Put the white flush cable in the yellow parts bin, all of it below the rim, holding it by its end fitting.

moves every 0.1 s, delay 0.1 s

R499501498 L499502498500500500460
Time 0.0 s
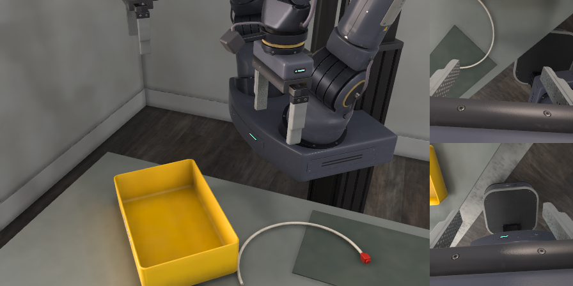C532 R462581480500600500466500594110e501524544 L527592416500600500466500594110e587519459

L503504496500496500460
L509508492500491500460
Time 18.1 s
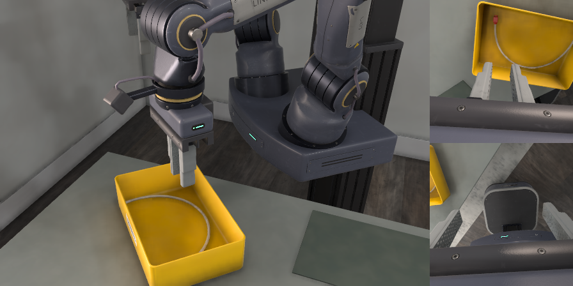C532 R462581480500600500466500594110e501524545 L490601390500600500452500588024e551528432

hold
hold
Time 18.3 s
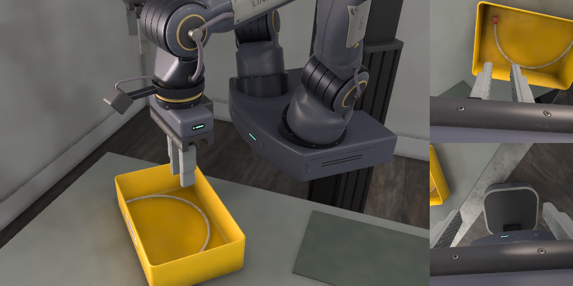C532 R462581480500600500466500594110e501524545 L490601390500600500452500588024e551528432

done
